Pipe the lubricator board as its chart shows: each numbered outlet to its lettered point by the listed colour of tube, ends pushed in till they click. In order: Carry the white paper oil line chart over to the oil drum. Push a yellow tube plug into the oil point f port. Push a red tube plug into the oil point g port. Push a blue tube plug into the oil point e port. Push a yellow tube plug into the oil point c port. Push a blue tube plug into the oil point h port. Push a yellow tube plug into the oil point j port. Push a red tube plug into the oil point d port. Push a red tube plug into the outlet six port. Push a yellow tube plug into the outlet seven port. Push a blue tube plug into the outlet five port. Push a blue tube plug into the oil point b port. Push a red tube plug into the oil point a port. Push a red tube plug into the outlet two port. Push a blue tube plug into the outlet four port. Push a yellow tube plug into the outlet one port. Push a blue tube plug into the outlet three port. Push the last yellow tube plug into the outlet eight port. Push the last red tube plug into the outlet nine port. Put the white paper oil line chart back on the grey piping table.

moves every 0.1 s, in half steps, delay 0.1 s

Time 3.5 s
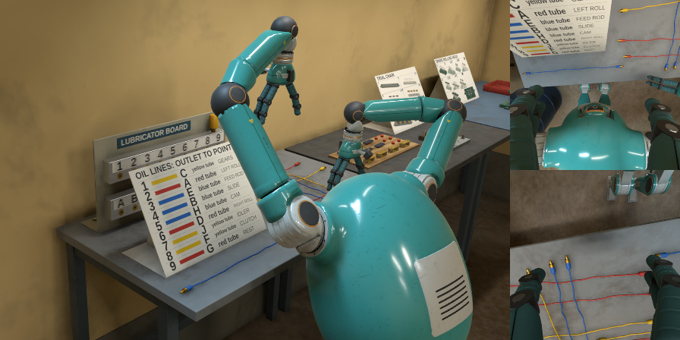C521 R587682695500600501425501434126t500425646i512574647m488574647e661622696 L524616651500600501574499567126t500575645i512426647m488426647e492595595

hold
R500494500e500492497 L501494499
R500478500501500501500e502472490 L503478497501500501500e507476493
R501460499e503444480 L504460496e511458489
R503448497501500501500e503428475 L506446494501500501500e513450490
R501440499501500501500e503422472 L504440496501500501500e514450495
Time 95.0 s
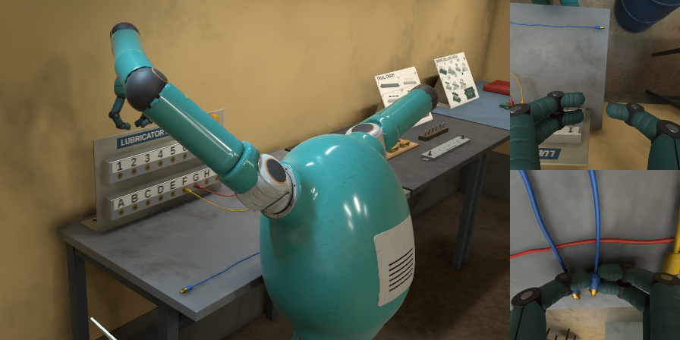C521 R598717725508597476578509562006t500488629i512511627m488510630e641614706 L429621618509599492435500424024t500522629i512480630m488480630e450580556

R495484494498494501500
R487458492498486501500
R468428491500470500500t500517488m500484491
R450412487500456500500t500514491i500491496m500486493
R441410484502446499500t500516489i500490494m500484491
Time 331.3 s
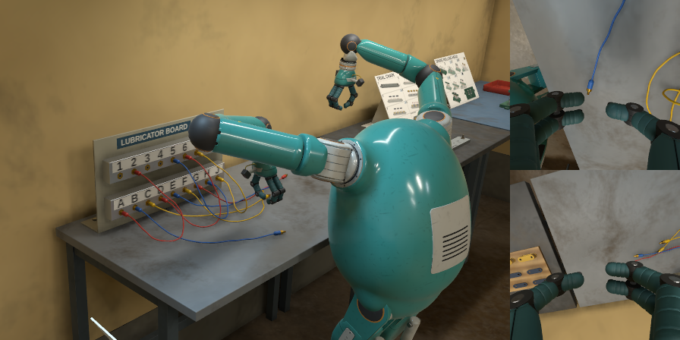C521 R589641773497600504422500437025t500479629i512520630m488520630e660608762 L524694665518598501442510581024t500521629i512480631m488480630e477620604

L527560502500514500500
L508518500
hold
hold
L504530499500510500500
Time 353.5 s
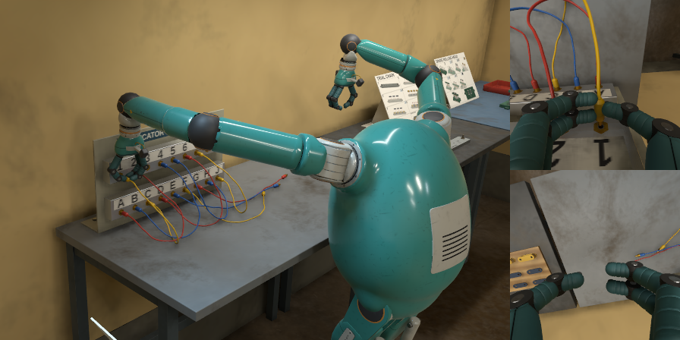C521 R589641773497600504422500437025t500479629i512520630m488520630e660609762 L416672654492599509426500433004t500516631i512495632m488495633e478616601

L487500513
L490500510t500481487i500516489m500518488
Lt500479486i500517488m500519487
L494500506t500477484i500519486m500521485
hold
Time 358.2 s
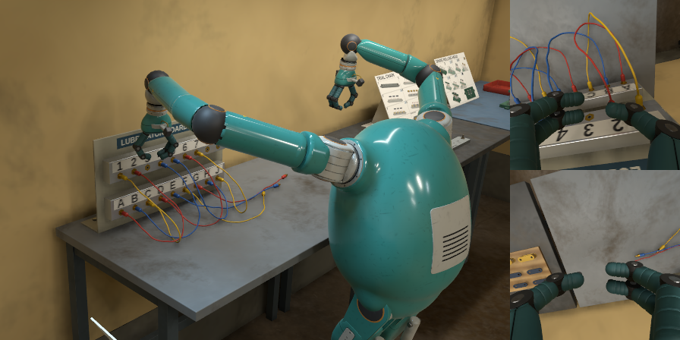C521 R589641773497600504422500437025t500479629i512520630m488520630e660608762 L439654664493599511413499450024t500521629i512480631m488480631e481608595

L572460575501528499500
L575464578500528497500
L575472578501528499500
L577480579500528500500
L577488579500530500500e505486559
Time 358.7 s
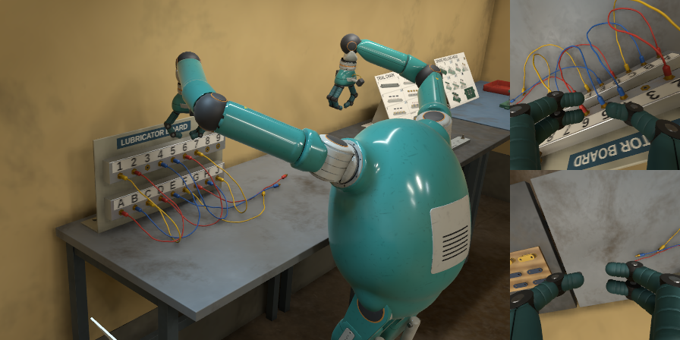C521 R589641773497600504422500437025t500479629i512520630m488520630e660609762 L458646683496599512404500472024t500521629i512480631m488480631e481604605

L577496579501530499500e506488561
L577506579501530499500e506496564
L577516579501528499500e507500568
L576518582503528500500
L575528578500528500500
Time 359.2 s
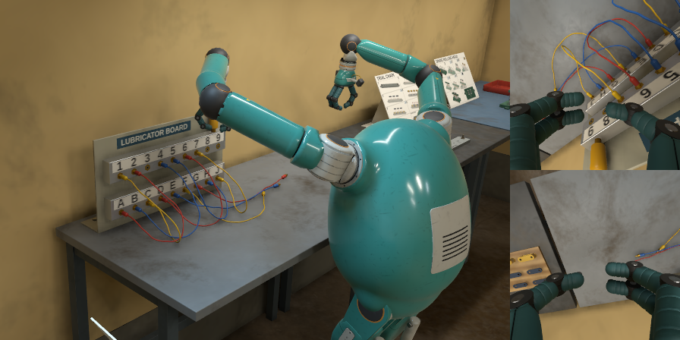C521 R589641773497600504422500437025t500479629i512520630m488520630e660608762 L482647708500599514400500503024t500521629i512480631m488480631e484602627

L572538575500528500500
L570542575501528499500e519516571
L568552570501526499500e522518568
L567556569501526499500e523526567
L565562568503526500500e524532568
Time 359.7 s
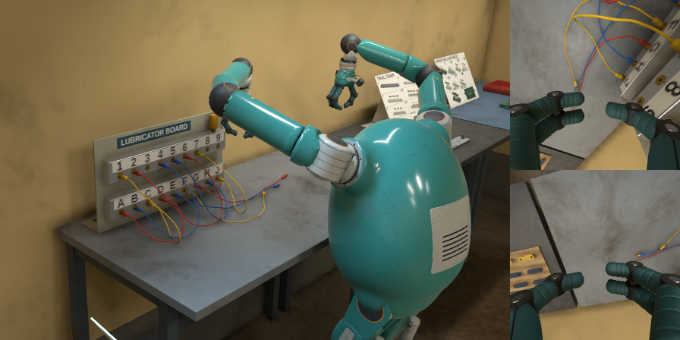C521 R589641773497600504422500437025t500479629i512520630m488520630e660608762 L499658726504599513403500526024t500521629i512480631m488480631e488606643

L564566566503524500500e529536567
L561570563501522499500e532538564
L560572562501522499500e537542564
L558578558501522499500e541548563
L557572559503522500500
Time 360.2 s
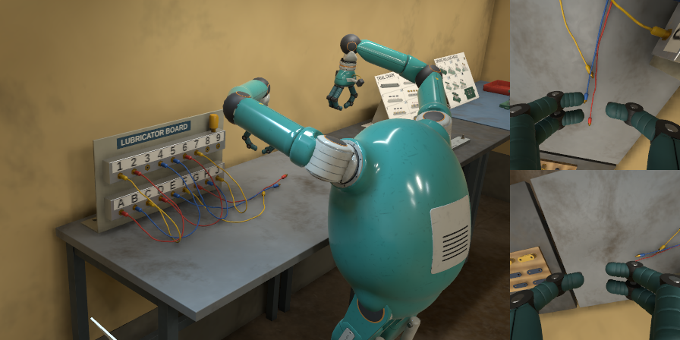C521 R589642773497600504422500437025t500479629i512520630m488520630e660609762 L516678744507599512412501547024t500521629i512480631m488480631e497617662

L556578557503522500500
L557584556501520499500
L551584553503518500500
L546586547501516501500
L529560530501510501500
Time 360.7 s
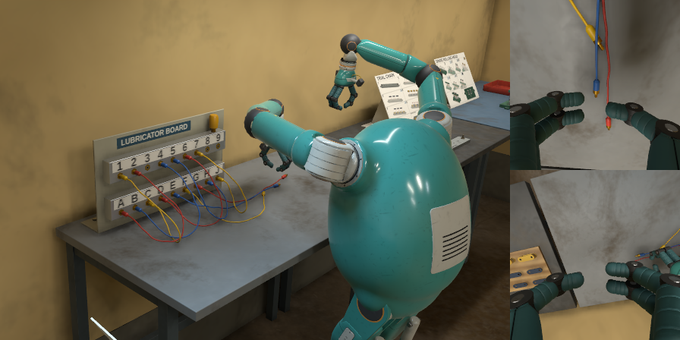C521 R589641773497600504422500437025t500479629i512520630m488520630e660608762 L531700759510599511422500563024t500521629i512480631m488480631e512632678

hold
hold
L499500499
hold
L500500500500502500500
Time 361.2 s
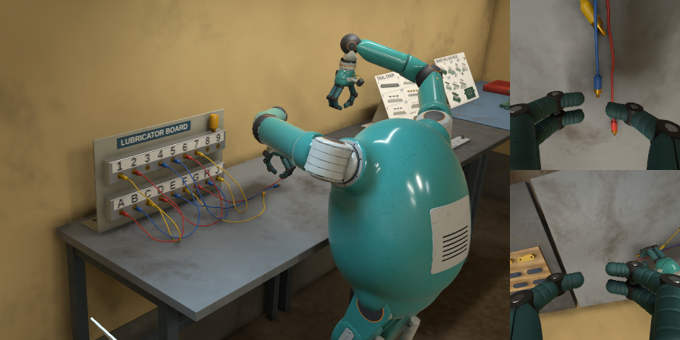C521 R589641772497600504422500437025t500479629i512520630m488520630e660608762 L534705761510599511424500565024t500521629i512480631m488480631e519637682

L496510499500498500500
L489540494500492500500e493514496
L487560493500488500500
L492550494
L497534497
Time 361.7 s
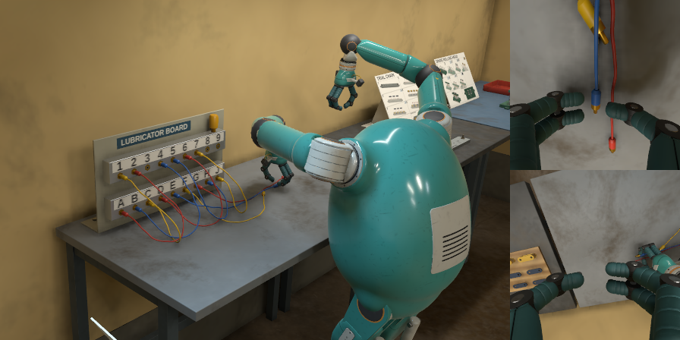C521 R589642773497600504422500437025t500479629i512520630m488520630e660609762 L532714760509599512421500561024t500521629i512480631m488480631e518641681

L501524499
L501518499
hold
hold
hold
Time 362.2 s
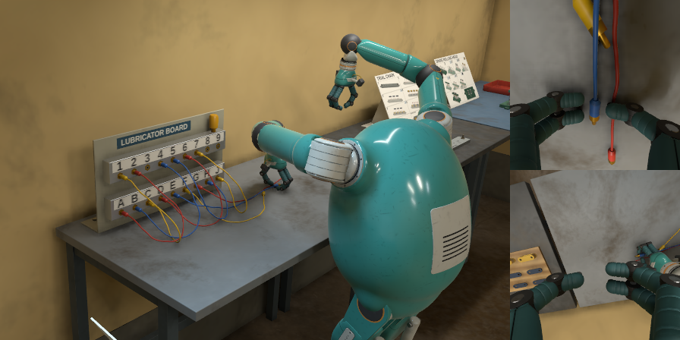C521 R589641772497600504422500437025t500479629i512520630m488520630e660608762 L531717760508599512421499561024t500521628i512480630m488480631e518643681

Lt500501502
Lt500496502i500504501m500505500
hold
Lt500501501i500504501m500505500
Li500504501m500505500
Li500504501m500505500
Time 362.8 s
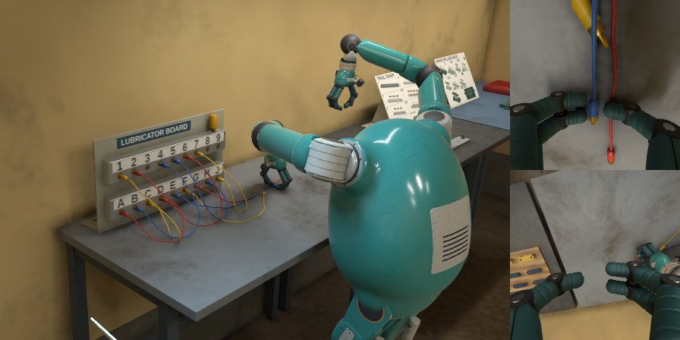C521 R589642773497600504422500437025t500479629i512520630m488520630e660609762 L531717761508599512421499561017t500518628i512484630m488485631e518643681

L501510499i500504501m500506500
Lt500502502i500504501m500506500
Li500504501m500506499
Li500504501m500506499
Li500504501m500503500
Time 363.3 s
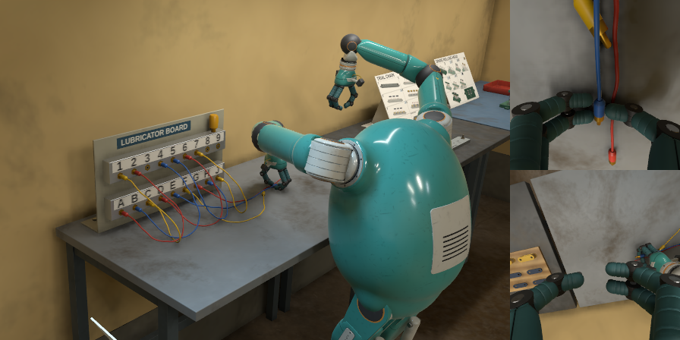C521 R589641772497600504422500437025t500479629i512520630m488520630e660609762 L531717760508599512421499561011t500520627i512491629m488493631e518643681

Li500504501m500499500
Lt500497501i500500501m500502499
Lt500489497i500505497m500508495
Lt500483492i500511493m500514491
Lt500480489i500515491m500517489
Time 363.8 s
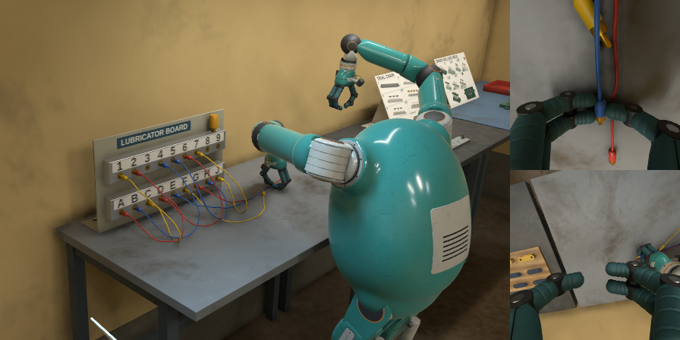C521 R589641772497600504422500437025t500479629i512520630m488520630e660609762 L531717760508599512421499561008t500518628i512493630m488495631e518643681

hold
hold
Lt500480489i500515491m500517489
Lm500518489
L504502493499498499500
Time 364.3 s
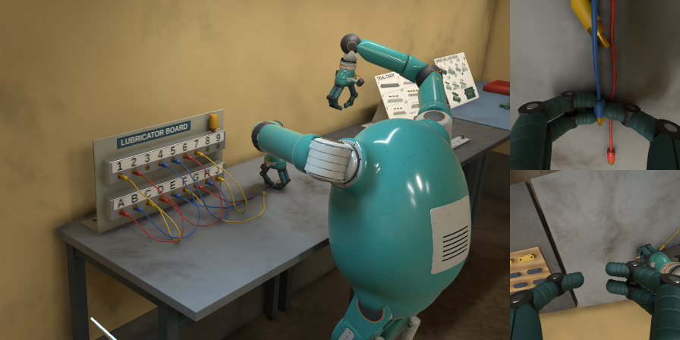C521 R589641772497600504422500437025t500479629i512520630m488520630e660608762 L531717761508599513421499561005t500517628i512494629m488495631e518643681

L507480482499494499500
L509460463497488500500
L508450436496476501500i500515491m500518489e441442462
L513456413494466503500t500482490i500514492m500516490
L516464398491460503500t500481488i500515490m500518488
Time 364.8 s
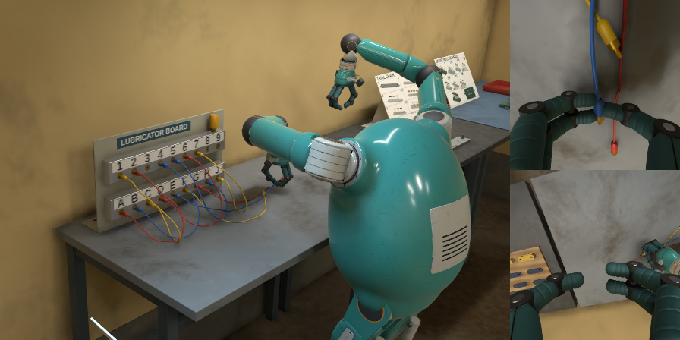C521 R589641773497600504422500437025t500479629i512520630m488520630e660608762 L533709750506599512413499549005t500517629i512494631m488495632e506632673

L519472393490458501500t500479486i500517489m500520487
L519476390490458501500e457452453
L516476390490458501500
L512472388490458501500m500520486
L505466393492462500500
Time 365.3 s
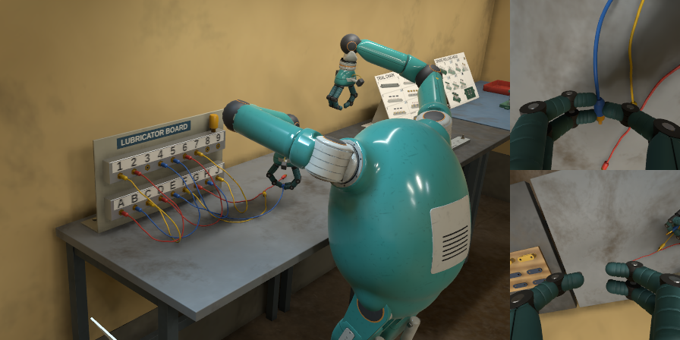C521 R589641773497600504422500437025t500479629i512520630m488520630e660608762 L538701721501600506401500512005t500517630i512494631m488496632e494620659

L496462392492464500500
L489456397494466500500e470454429
L483450402494468500500
L477444405494470500500
L469440408496474499500
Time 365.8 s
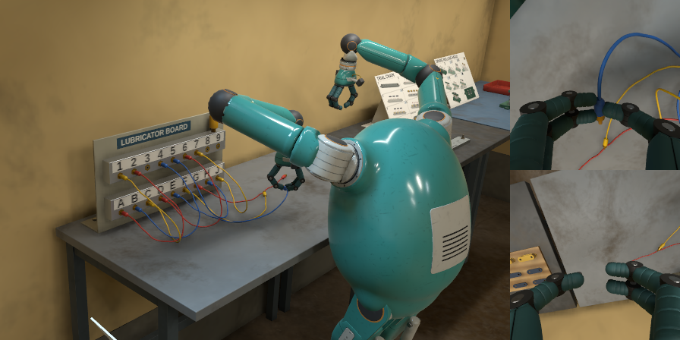C521 R589641773497600504422500437025t500479629i512520630m488520630e660608762 L536689692499600502402500480005t500517630i512494631m488496632e485608638

L463436413496478499500
L460432419496480499500
L457430422497482500500
L452430424497484500500
L447430428497484500500e515484377
